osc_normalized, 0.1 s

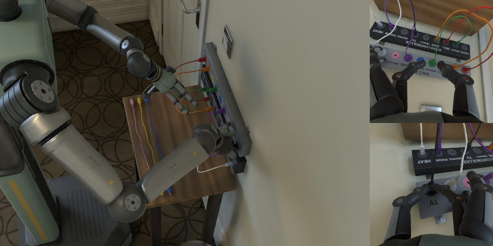R 655 -212 230, 54 23 -81, -16 97 17, 6, tips 0 -13 144, 23 77 145, 0 11 146, -23 77 146. L 538 35 270, 67 -1 -75, -11 99 -12, 23, tips 0 21 145, 23 -102 129, 0 -19 147, -23 -103 129. Base. Camera 242 -971 1551, 17 55 -82, 97 -24 4

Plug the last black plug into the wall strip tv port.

[-0.011, -0.001, -0.001, 0.000, 0.000, 0.000, 1.00, 0.000, 0.000, 0.000, 0.000, 0.000, 0.000, 0.000, 0.000, 0.000, 0.000, 0.000, 0.000, 0.000, 0.000, 0.000, 0.000, 0.000, 0.000, 0.64, 0.000, 0.000, 0.000, 0.000, 0.000, 0.000, 0.000, 0.000, 0.000, 0.000, 0.000, 0.000, 0.000, 0.000, 0.000]
